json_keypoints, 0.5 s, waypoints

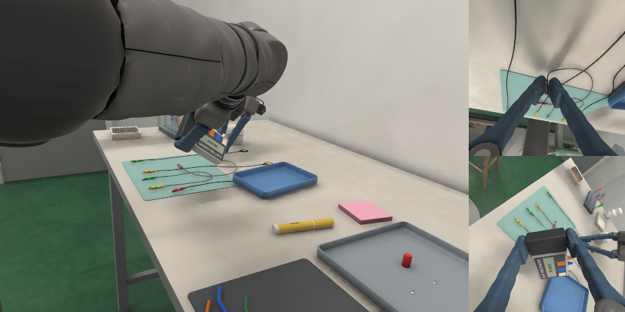R 455 40 159, -28 77 -58, 33 64 69, 59. L 561 298 42, -42 -20 -89, 43 -90 0, 4. Camera 411 -622 320, 19 93 -31, 98 -19 5
{"right": {"points": [488.4, -52.2, 228.3, 441.9, 14.5, 131.7, 468.1, 65.0, 185.9]}, "left": {"points": [611.1, 320.9, 149.0, 566.2, 286.8, 42.4, 556.1, 308.2, 42.5]}}

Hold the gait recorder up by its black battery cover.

{"right": {"points": [488.3, -52.5, 228.4, 443.5, 17.5, 135.2, 466.5, 61.7, 182.9]}, "left": {"points": [625.2, 327.6, 132.2, 580.1, 295.8, 25.1, 571.6, 313.9, 25.2]}}
